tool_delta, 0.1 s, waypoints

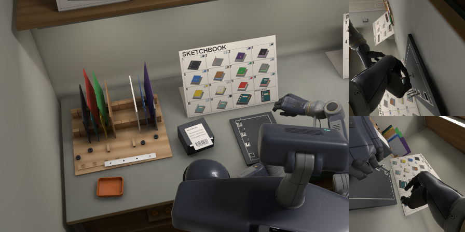R 378 1325 1096, -31 83 47, -86 -46 24, 9, tips 15 30 124, 15 64 126, 6 44 74, -10 40 66, -21 39 60. L 305 1386 987, -43 56 70, -85 0 -52, 0, tips 18 -38 106, 19 -52 108, 6 -44 68, -10 -42 60, -21 -40 54. Base. Camera 1422, -3 77 63, 100 4 0

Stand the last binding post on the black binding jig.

R500500500500500500500t500500500i500500500m500500499r500500499l500500500 L506501502t500498499i500503499m501500499r500500499l500500500 B500500500
